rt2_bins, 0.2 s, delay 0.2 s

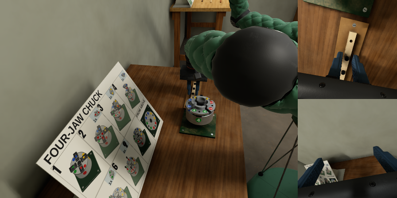R 552 -456 1307, 94 16 -30, 4 -93 -37, 110. L 571 -204 863, 0 0 -100, 97 -26 0, 22. Camera 711 543 1416, 6 -79 -61, -100 -2 -8

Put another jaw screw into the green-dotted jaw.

0 128 128 128 128 128 128 0 128 128 128 128 128 128 255
